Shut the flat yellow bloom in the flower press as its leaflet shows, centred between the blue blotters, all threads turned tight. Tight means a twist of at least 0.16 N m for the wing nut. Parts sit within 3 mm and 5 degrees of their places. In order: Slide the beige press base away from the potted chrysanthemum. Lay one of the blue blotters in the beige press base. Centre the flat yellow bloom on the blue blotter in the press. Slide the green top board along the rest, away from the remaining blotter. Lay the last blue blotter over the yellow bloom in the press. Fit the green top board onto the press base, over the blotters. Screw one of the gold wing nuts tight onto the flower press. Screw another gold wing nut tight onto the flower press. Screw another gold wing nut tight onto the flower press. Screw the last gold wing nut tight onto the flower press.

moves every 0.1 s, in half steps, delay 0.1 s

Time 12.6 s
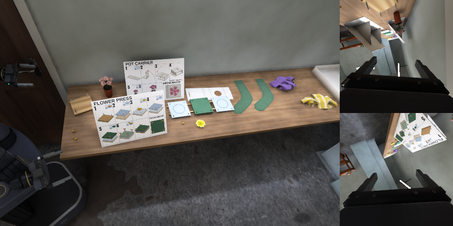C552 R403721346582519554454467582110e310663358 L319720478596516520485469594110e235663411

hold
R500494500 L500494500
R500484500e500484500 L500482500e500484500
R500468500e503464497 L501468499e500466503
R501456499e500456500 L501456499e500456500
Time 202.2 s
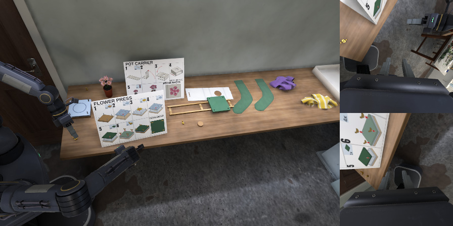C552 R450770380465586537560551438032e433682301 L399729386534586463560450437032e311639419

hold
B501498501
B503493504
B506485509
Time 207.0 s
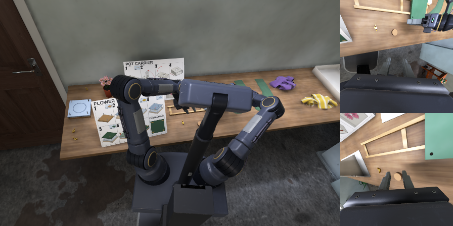C552 R586770473450586495586551510032e636682408 L550729435550586505586450509032e468639385

B528463526
B525468522
B520474519
B515480515
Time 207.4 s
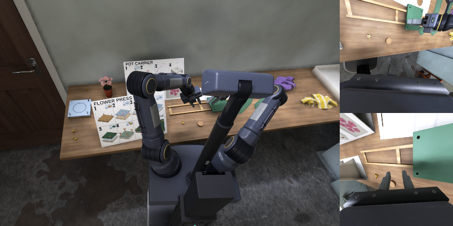C552 R592770488450586491585551516032e647681428 L558729448549587509585450516032e482639392

B511485510
B506492505
hold
hold
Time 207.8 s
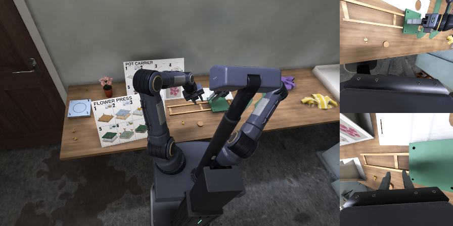C552 R593770493450586490584551518032e651681437 L561729453549587510585450518032e487639395

hold
hold
hold
hold
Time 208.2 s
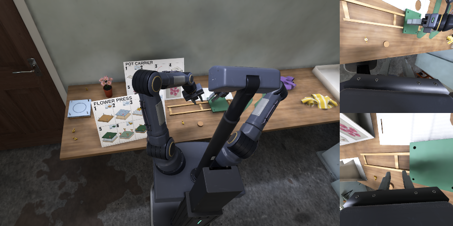C552 R593770493450586490584551518032e651682437 L561729452549586510585450518032e487639395

hold
R508498500 L506508506
R518500502 L514520518
R534502509 L527536535
R548502511 L537552551
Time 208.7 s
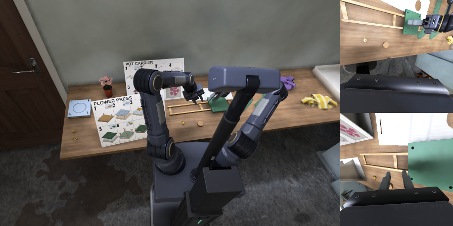C552 R595770494450586490584551518032e652682437 L562731454549586510585450518032e488640399

R558502513 L545562561
R562502513 L548564565
R566500516 L550568567
R564500516 L548568567
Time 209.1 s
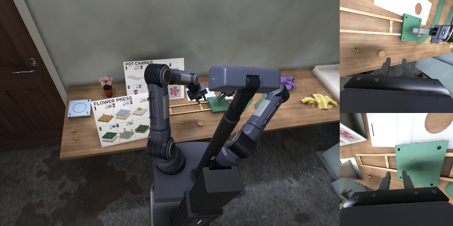C552 R607771497450586490584551518032e655685435 L572745468549587510585450518032e498648416

R564502516500500498500 L548570567
R564506516 L550570567
R562510514 L548570565
R560514513 L549570561
